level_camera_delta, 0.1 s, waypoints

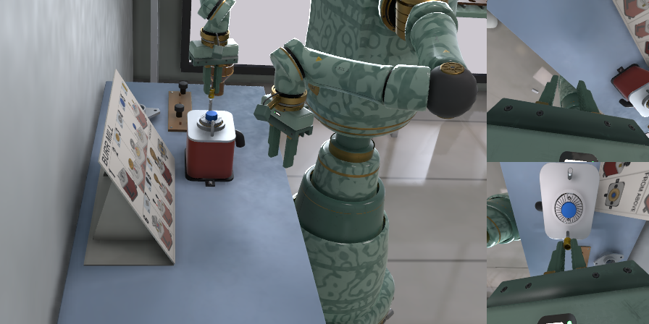R -21 707 1440, 0 100 0, -94 0 -35, 13. L 135 692 1119, 0 100 0, -61 0 79, 37. Base. Camera 1677, 4 54 84, 100 -8 0

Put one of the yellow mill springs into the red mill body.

R500504499500500500487 L500500500500499500500
